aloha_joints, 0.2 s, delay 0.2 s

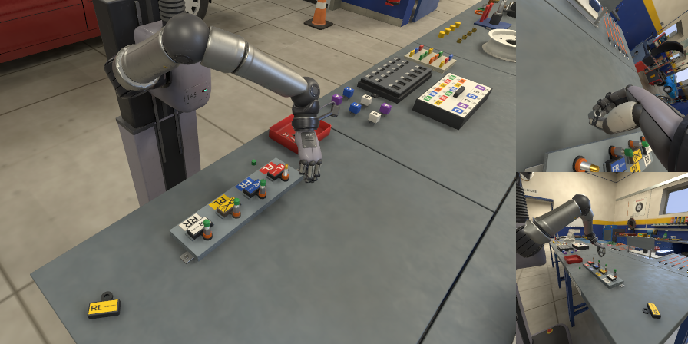R joints 128 2 49 93 96 71 -61, 520 22 930, 0 0 -100, 78 -63 0, 6, tips 12 30 105, 20 51 106, 5 47 105, -8 34 50. Torso joints 715. Base. Camera 852 -548 1524, -49 55 -68, 72 69 4
[2.239, 0.034, 0.851, 1.628, 1.677, 1.244, -1.060, 0.08, 0.012, 0.030, 0.105, 0.020, 0.051, 0.106, 0.005, 0.047, 0.105, -0.008, 0.034, 0.050, 0.715, 0.000, 0.000, 0.000]

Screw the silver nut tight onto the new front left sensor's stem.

[2.374, 0.408, 0.889, 2.045, 1.414, 0.825, -1.688, 0.00, 0.014, 0.038, 0.102, 0.020, 0.046, 0.104, 0.005, 0.045, 0.104, -0.009, 0.035, 0.049, 0.715, 0.000, 0.000, 0.000]
